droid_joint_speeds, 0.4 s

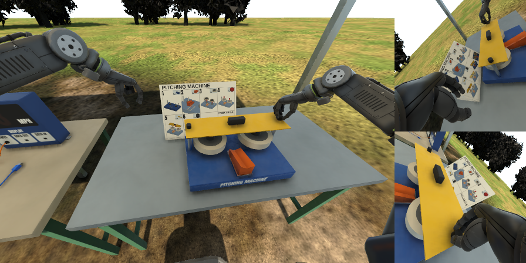R joints 93 71 -81 74 111 -72 -38, 552 -430 214, 0 2 -100, 77 64 1, 12, tips 13 25 104, 19 47 106, 3 51 105, -10 42 102, -23 44 92. L joints 117 44 -101 84 115 -64 -11, 580 157 308, 0 0 -100, -65 76 0, 30, tips 13 -18 105, 20 -61 106, 5 -61 105, -8 -34 55, -18 -33 50. Torso joints 641. Base. Camera 137 -12 539, 74 -10 -66, -13 -99 0

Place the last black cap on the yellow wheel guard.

[0.00, 0.00, 0.01, 0.00, 0.00, -0.01, 0.00, 1.00, 0.000, 0.000, 0.000, 0.000, 0.000, 0.000, 0.000, 0.000, 0.000, 0.000, 0.000, 0.000, 0.000, 0.000, 0.000, 0.00, 0.00, 0.00, 0.00, 0.00, 0.00, 0.00, 0.62, 0.000, 0.000, 0.000, 0.000, 0.000, 0.000, 0.000, 0.000, 0.000, 0.000, 0.000, 0.000, 0.000, 0.000, 0.000, 0.000, 0.000, 0.000, 0.000]
